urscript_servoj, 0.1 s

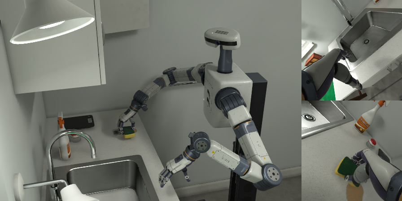R joints 57 56 -74 108 -134 53 -140, 557 -214 49, 0 1 -100, 95 32 0, 45, tips 16 15 125, 21 75 126, 4 74 126, -13 70 122, -28 69 109. L joints -25 45 38 138 54 -86 13, 364 402 138, 0 0 -100, -100 0 0, 96, tips 15 12 123, 21 -106 124, 4 -106 125, -13 -107 122, -28 -104 102. Torso joints 802. Base. Camera 567 1603 1077, -8 -91 -42, -100 9 -2
servoj([0.9887, 0.9759, -1.2884, 1.8802, -2.3319, 0.9335, -2.4432]) # right
rq_move(136) # right
set_thumb([0.016, 0.015, 0.125]) # right
set_index([0.021, 0.075, 0.126]) # right
set_middle([0.004, 0.074, 0.126]) # right
set_ring([-0.013, 0.070, 0.122]) # right
set_little([-0.028, 0.069, 0.109]) # right
servoj([-0.4288, 0.7797, 0.6639, 2.4016, 0.9407, -1.4927, 0.2265]) # left
rq_move(0) # left
set_thumb([0.015, 0.012, 0.123]) # left
set_index([0.021, -0.106, 0.124]) # left
set_middle([0.004, -0.106, 0.125]) # left
set_ring([-0.013, -0.107, 0.122]) # left
set_little([-0.028, -0.104, 0.102]) # left
set_torso([0.802])
set_base([0.000, 0.000, 0.0000])

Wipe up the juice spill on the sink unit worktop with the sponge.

servoj([0.9807, 0.9773, -1.2912, 1.8715, -2.3365, 0.9203, -2.4473]) # right
rq_move(177) # right
set_thumb([0.015, 0.022, 0.125]) # right
set_index([0.021, 0.071, 0.126]) # right
set_middle([0.004, 0.072, 0.125]) # right
set_ring([-0.012, 0.068, 0.122]) # right
set_little([-0.028, 0.070, 0.109]) # right
